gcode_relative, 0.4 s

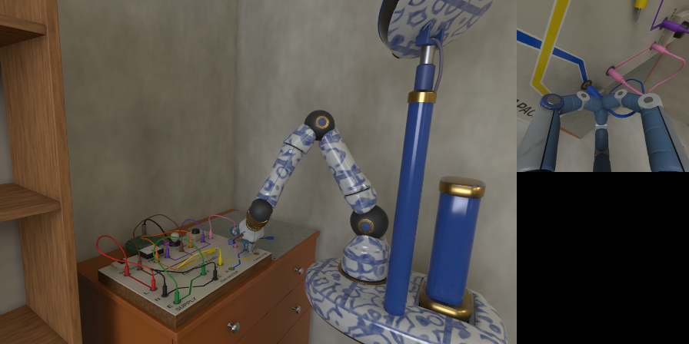R 480 70 979, 55 -46 -70, 53 -44 72, 1, tips 0 -8 130, 8 2 133, -8 2 133. Base. Camera -158 940 1439, 55 -81 -18, -82 -57 4

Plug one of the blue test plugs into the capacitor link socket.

G91 G1 X-0.3 Y0.8 Z-12.9 A0.0 B0.0 C0.0 S0.0
M100 (index) -1.1 -0.8 -0.5
M100 (middle) 1.1 -0.8 -0.5
